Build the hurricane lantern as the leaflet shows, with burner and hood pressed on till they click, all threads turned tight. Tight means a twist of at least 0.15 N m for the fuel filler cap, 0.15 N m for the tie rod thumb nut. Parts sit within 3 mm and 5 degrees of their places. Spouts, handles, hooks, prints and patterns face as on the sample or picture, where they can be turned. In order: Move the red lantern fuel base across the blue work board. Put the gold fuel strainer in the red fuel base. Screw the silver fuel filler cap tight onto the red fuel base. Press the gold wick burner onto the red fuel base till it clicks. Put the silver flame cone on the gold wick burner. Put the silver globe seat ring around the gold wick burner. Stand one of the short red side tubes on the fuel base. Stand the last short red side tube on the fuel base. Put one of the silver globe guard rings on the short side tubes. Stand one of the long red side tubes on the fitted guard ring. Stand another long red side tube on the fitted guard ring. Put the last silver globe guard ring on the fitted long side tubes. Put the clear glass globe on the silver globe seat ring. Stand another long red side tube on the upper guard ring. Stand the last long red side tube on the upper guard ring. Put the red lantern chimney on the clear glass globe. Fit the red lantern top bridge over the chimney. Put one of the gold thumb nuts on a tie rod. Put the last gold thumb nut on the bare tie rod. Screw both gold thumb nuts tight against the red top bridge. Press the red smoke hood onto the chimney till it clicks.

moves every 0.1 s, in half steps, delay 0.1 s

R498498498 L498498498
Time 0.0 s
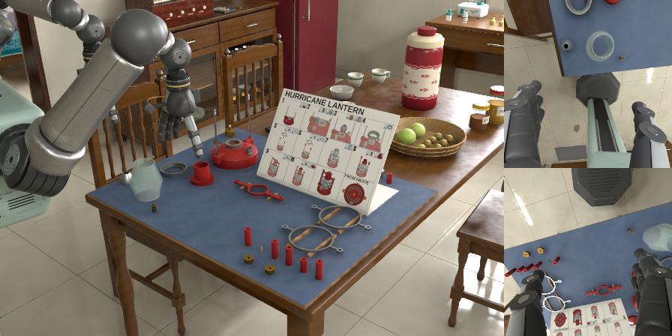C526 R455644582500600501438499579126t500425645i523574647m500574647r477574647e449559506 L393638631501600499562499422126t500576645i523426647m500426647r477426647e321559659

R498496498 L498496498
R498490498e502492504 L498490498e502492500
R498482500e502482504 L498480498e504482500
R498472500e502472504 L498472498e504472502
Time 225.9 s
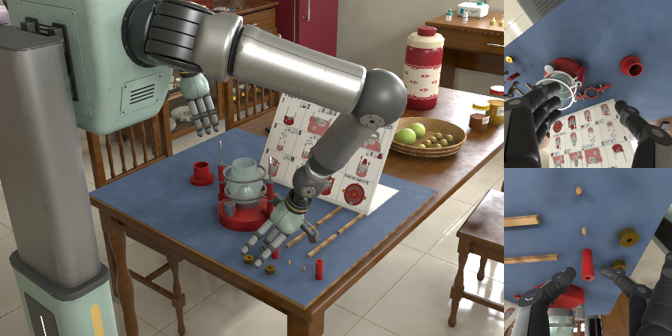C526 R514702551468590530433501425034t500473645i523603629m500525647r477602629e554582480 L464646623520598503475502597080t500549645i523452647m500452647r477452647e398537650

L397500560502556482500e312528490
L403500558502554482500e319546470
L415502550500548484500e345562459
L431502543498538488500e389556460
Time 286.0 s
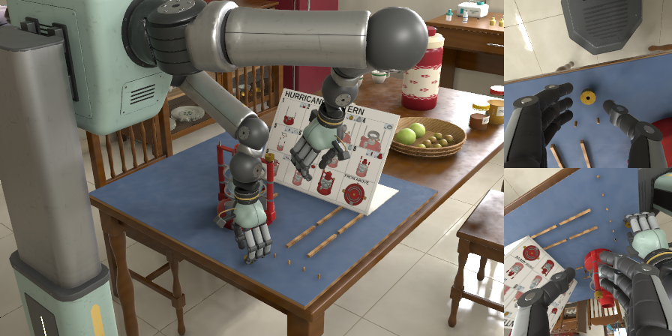C526 R537650554482593533413500452037t500472645i523526646m500526647r477526647e554552463 L497704547500600500444500583044t500532644i523470647m500470646r477471646e452598595

L498520500e494518488
L496510500e496510494
hold
hold
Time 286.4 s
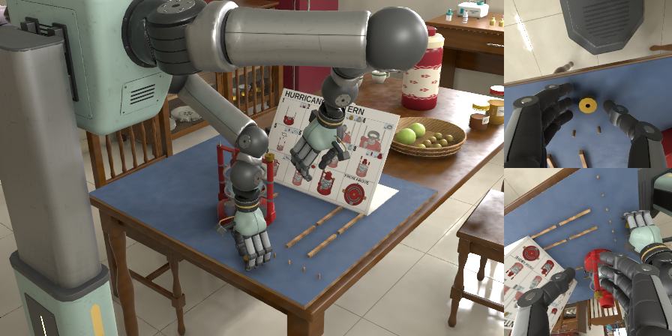C526 R537650554482593533413500451037t500472645i523526646m500526647r477526647e554552463 L497708547500600500444500583044t500532644i523470647m500470646r477471646e451602593

hold
Lt500497500i500503500m500503500r500503500
Lt500494500i500507500m500506500r500507500
Lt500491500i500510500m500509500r500510500
Li500507500r500506500
Lt500497500i500502500m500501500r500501500
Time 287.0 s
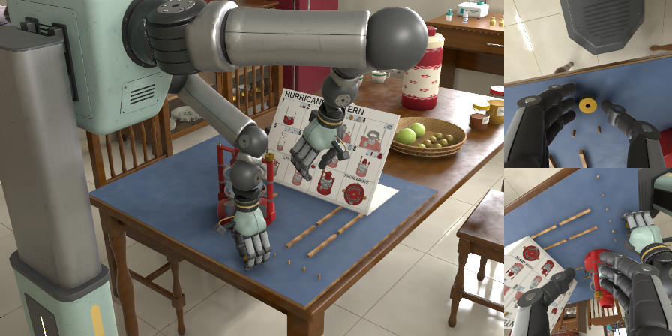C526 R537650554482593533413500451037t500472645i523526646m500526647r477526647e554552463 L497708547501600500444500583034t500527644i523476647m500475646r477476646e451602593

Lt500500501i500501500m500500501r500501500
Lt500498500i500504500m500503500r500504500
Lt500496500m500505500
Lt500498500i500501500m500501500r500501500
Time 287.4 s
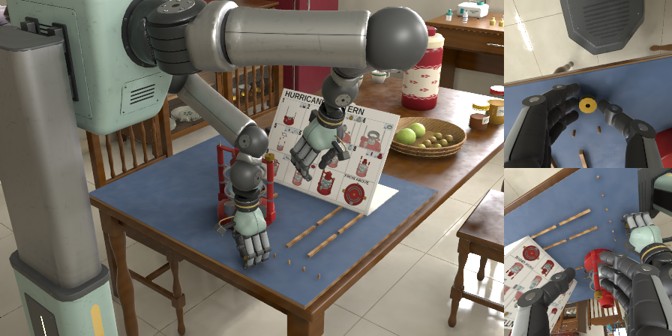C526 R537650554482593533413500451037t500472645i523526646m500526647r477526647e554552463 L497708547501600500444500583027t500523645i523481647m500479647r477481646e451602593

Lt500492498i500503499m500503499r500503499
Lt500488496i500506498m500506498r500506498
Lt500486495i500507498m500507498
Lt500489496m500509498r500505499
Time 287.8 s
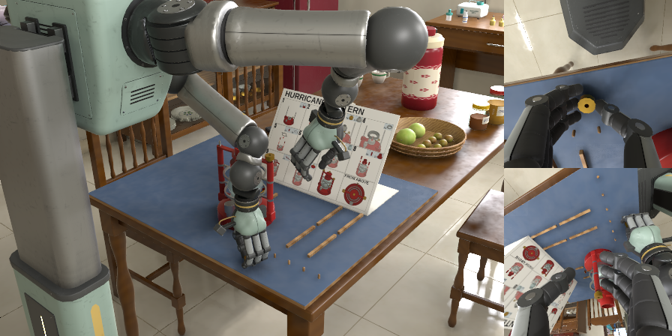C526 R537650554482593533413500451037t500472645i523526646m500526647r477526647e554552463 L497708547501600500444500583020t500516643i523486645m500479647r477486645e451602593

Lt500492497m500511497
Lt500495499i500501500m500510498
Lt500498500i500500501m500509498r500499501
Lt500499500i500498501m500508498r500498501
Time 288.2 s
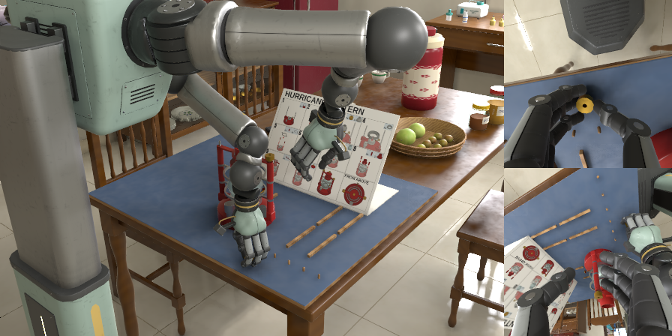C526 R537650554482593533413500451037t500472645i523526646m500526647r477526647e554552463 L497708547501600500444500583020t500516643i523489645m500478647r477489645e451602593

L496490502500498500500t500501500i500497501m500506498r500497501
L494470506500496500500r500497501
L486452518500488500500t500501501i500498501m500505499
L471440533500476500500
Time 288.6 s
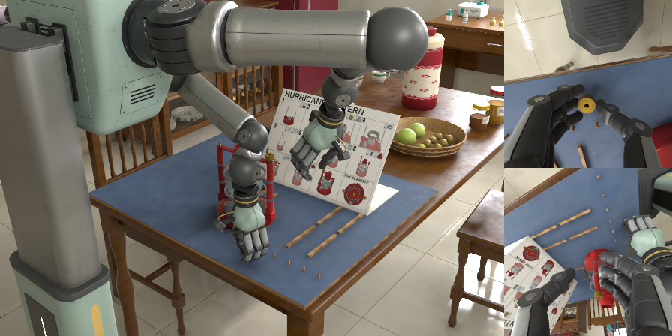C526 R537650554482593533413500451037t500472645i523526646m500526647r477526647e554552463 L496704548500600500441500581021t500519644i523486646m500480647r477486646e450601595

L459430549500464500500t500499500m500505499e477476574
L453418561500458500500t500497499m500504499e484444584
L447410565500454500500t500497499m500503499e492408586
L445412563500452502500t500498499e492388578
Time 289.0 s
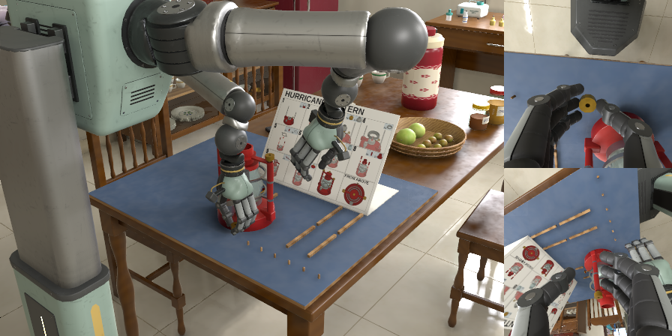C526 R537650555482593533413500451037t500472645i523526646m500526647r477526647e554553463 L487688560501600500421501561021t500520645i523485646m500481647r477485646e446594612

L445412565500452502500r500499500e489376570
L447412567500452502500i500499500e477378564
L455416575500448502500e453408565
L468422587500442502500t500499500e435434565
